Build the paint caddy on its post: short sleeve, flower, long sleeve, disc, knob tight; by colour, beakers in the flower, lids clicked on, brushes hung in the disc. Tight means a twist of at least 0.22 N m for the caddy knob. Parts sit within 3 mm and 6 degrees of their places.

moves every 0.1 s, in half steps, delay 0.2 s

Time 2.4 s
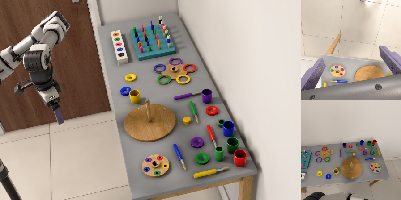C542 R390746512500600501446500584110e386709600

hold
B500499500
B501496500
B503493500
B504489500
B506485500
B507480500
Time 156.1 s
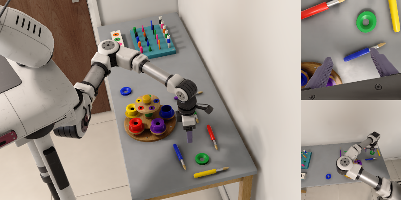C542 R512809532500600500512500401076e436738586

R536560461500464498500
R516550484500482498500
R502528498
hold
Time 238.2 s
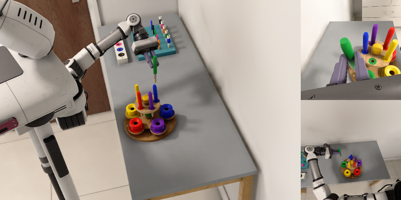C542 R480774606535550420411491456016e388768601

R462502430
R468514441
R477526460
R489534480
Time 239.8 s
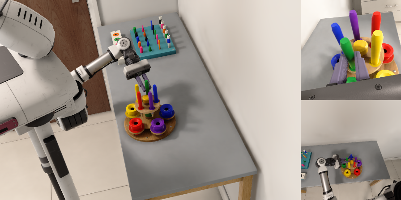C542 R470792589539550423411499455016e371787590

hold
hold
hold
hold
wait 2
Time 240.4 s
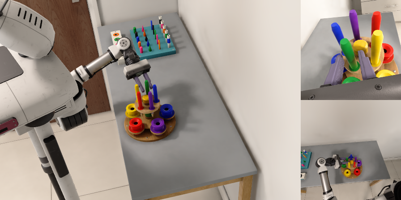C542 R470792589539550423411499455030e371787590

hold
R494486511
R486472526
R478454541
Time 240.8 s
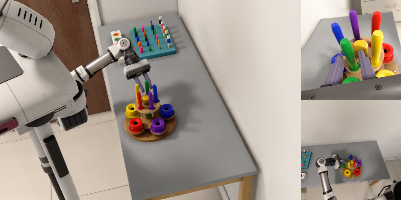C542 R470792589539550423411499455030e371787590

R472444553500500500540
R467432564500500500540e503440525
R464428572500500500540e498422526
R459432577500500500540e495410523
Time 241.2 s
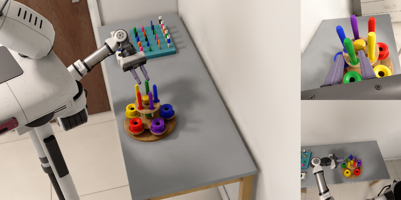C542 R466784597539550423411499455030e371781592

R456440579500500500540e499404522
R458446579500500500540e505402519
R463450576500500500533e516414516
R471462561e520434513
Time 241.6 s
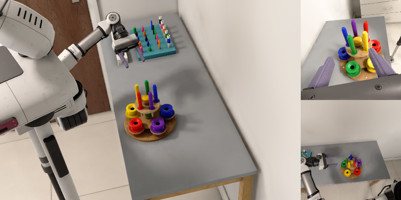C542 R457770612538550422411499455077e371764597

R482476542
R491488521
R497498508
hold
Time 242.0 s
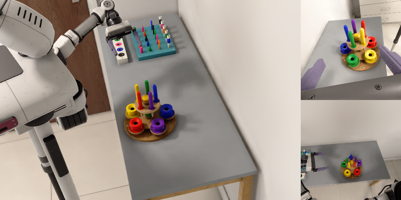C542 R452762625539550422411499455110e374750600

hold
hold
R500500500
hold
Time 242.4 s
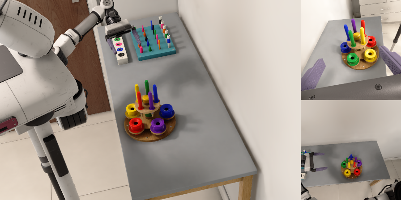C542 R451761626539550422411499455110e375750600

hold
hold
hold
hold
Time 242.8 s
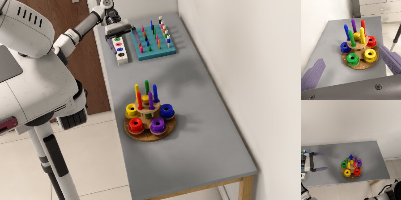C542 R451761626539550422411499455110e375750600

done
